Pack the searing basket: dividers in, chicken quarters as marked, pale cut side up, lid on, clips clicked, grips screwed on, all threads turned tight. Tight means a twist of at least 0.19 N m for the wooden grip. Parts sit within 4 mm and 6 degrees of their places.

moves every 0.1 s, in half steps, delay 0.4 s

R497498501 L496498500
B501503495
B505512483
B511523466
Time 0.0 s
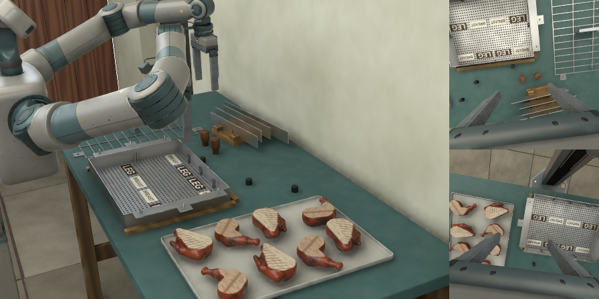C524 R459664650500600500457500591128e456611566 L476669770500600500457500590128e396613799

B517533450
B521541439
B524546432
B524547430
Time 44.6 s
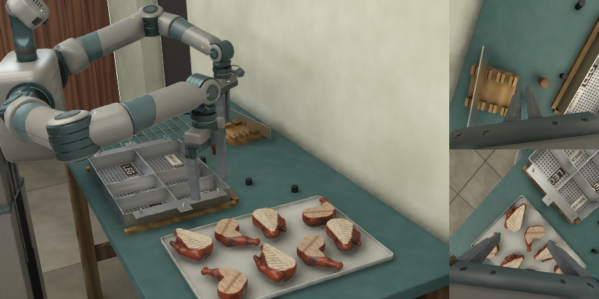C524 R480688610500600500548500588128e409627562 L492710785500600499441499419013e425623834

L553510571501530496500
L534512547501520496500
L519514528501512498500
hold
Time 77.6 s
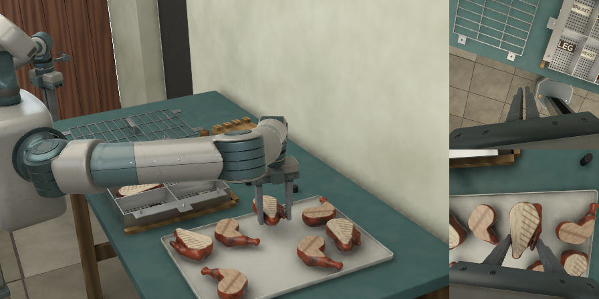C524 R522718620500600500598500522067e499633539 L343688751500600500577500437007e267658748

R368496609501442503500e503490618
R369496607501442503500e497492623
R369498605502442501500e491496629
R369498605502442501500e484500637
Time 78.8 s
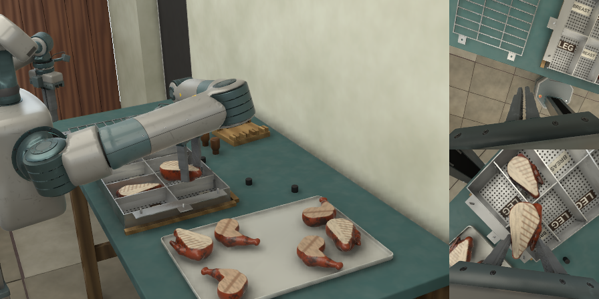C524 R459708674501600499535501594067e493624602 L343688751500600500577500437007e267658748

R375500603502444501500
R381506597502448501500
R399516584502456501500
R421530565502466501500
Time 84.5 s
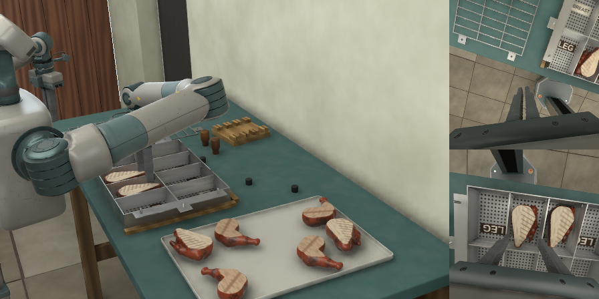C524 R427716690500600500460500592078e481632625 L343688751500600500577500437007e267658748

R501528496
R501542496
R501548496e497528509
R500552496
R499550497
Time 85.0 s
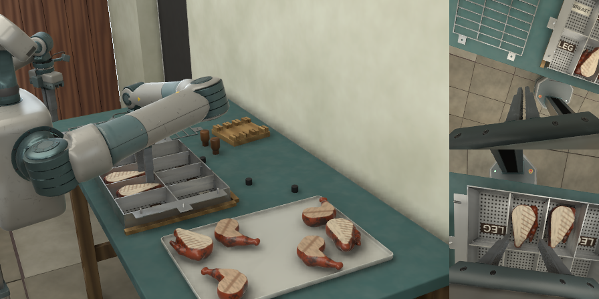C524 R427716689500600500460500592078e481632626 L343688751500600500577500437007e267658748

R499542497500500500500
R499530497
R499516497
hold
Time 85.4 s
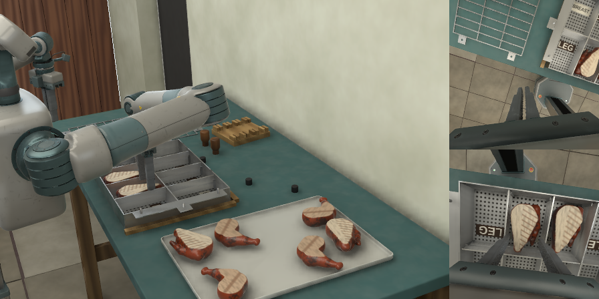C524 R427724689500600500460500592078e481636626 L343688751500600500577500437007e267658748

hold
hold
R501498496500500500479
hold
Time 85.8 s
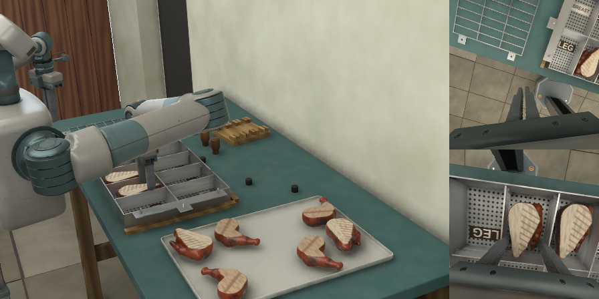C524 R427730689500600500460500592078e481641627 L343688751500600500577500437007e267658748

hold
R499498497
hold
R497492497
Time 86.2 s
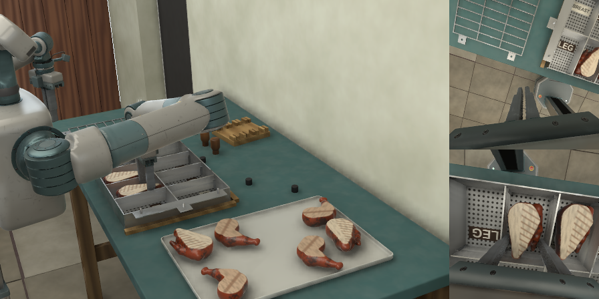C524 R427731689500600500460500592070e481641627 L343688751500600500577500437007e267658748

R493486495500502500500
R487486495500504500500
R481492493500508500500
R483502494
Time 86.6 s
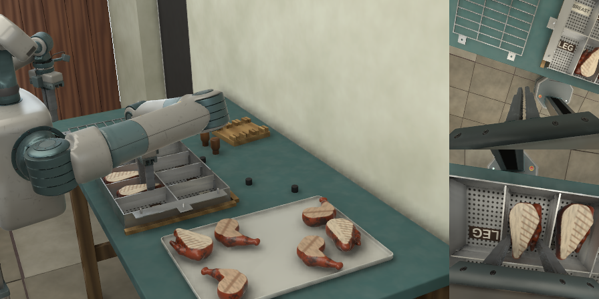C524 R427731689500600500460500592067e481641627 L343688751500600500577500437007e267658748

R489508496
hold
hold
hold
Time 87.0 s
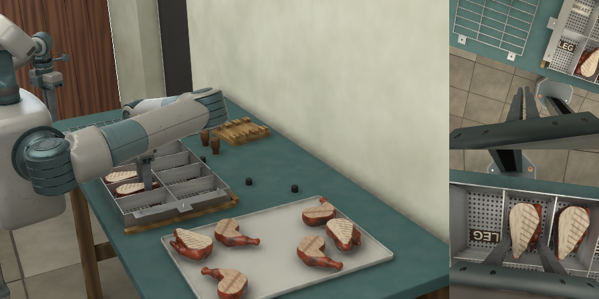C524 R425729689500600500463500593067e480640628 L343688751500600500577500437007e267658748

hold
hold
hold
R499498497
hold
hold
R499498497500500500511
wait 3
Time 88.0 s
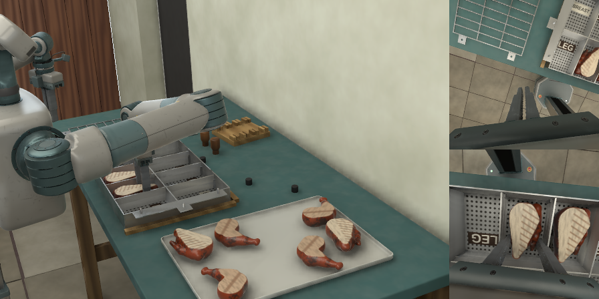C524 R424731689500600500464500593067e480641628 L343688751500600500577500437007e267658748

R499488497
R499470497
R499442497
R501412498
R523402489
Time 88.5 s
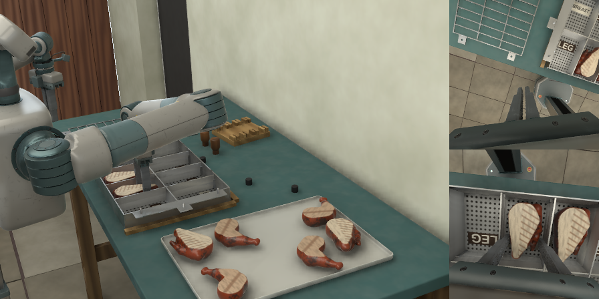C524 R424731689500600500464500593078e480641629 L343688751500600500577500437007e267658748

R562414472500502500500
R605440451500504500500
R637464440500506500500e562476391
R650482434500506500500
